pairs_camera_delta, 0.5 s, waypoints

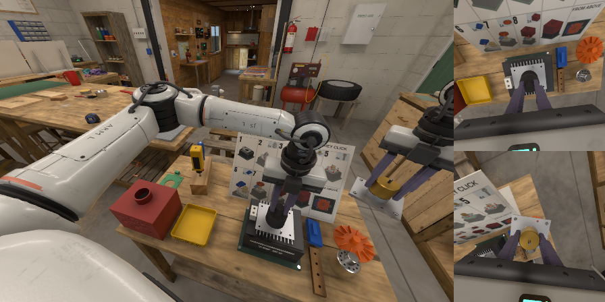R 431 103 417, 0 79 61, 68 44 -58, 49. L 153 166 442, 0 79 61, 96 18 -24, 25. Base. Camera 576, 0 -79 -61

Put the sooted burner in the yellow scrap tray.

R: position x=+0 y=-1 z=-1 rotation rx=+0.0 ry=+0.0 rz=+0.0 grip=-10 | L: position x=-32 y=-55 z=-39 rotation rx=+0.0 ry=-0.1 rz=+0.0 grip=-25 | base forward=+0 left=+0 turn_left=+0.0
